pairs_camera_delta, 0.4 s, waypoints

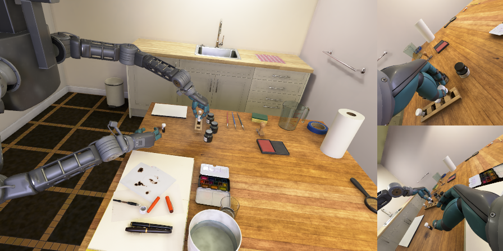R -169 21 974, 2 -29 96, 100 10 0, 35, tips 15 21 124, 23 71 125, 7 72 125, -10 40 66. L 58 -51 1208, -5 82 57, -99 -10 7, 11, tips 15 -34 124, 25 -57 125, 6 -62 125, -10 -43 55. Base. Camera 1594, 8 -84 -53

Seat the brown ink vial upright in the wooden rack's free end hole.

R: position x=+0 y=+0 z=+0 grip=-1 thumb thumb_x=+0 thumb_y=+0 thumb_z=+0 index index_x=+0 index_y=+0 index_z=+0 middle middle_x=+0 middle_y=+1 middle_z=+0 ring ring_x=+0 ring_y=+0 ring_z=+0 | L: position x=+0 y=+10 z=+7 grip=-11 thumb thumb_x=+1 thumb_y=-16 thumb_z=-5 index index_x=-1 index_y=+5 index_z=-1 middle middle_x=+0 middle_y=+10 middle_z=-4 ring ring_x=+0 ring_y=+0 ring_z=+0 | base forward=+0 left=+0 turn_left=+0.0
